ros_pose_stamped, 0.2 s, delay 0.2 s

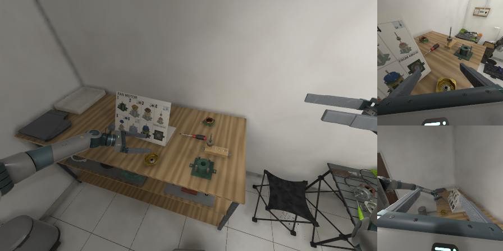R 442 -311 1435, 35 93 -7, 89 -36 -27, 128. L 662 265 994, 32 -81 -49, -89 -43 14, 128. Base. Head 2 44. Camera 137 3 1653, 72 2 -70, 3 -100 0
right_pose: {position: {x: 0.4420, y: -0.3108, z: 1.4351}, orientation: {x: -0.653, y: -0.331, z: -0.503, w: 0.461}}
right_gripper: {position: 0.1280}
left_pose: {position: {x: 0.6617, y: 0.2647, z: 0.9940}, orientation: {x: 0.749, y: -0.427, z: 0.393, w: 0.320}}
left_gripper: {position: 0.1280}
base: {forward: 0.0000, left: 0.0000, turn_left: 0.000}
head: {pan: 0.034, tilt: 0.768}

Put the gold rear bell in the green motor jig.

right_pose: {position: {x: 0.4421, y: -0.3108, z: 1.4351}, orientation: {x: -0.652, y: -0.331, z: -0.503, w: 0.461}}
left_pose: {position: {x: 0.6275, y: 0.2955, z: 0.9603}, orientation: {x: 0.706, y: -0.548, z: 0.351, w: 0.277}}
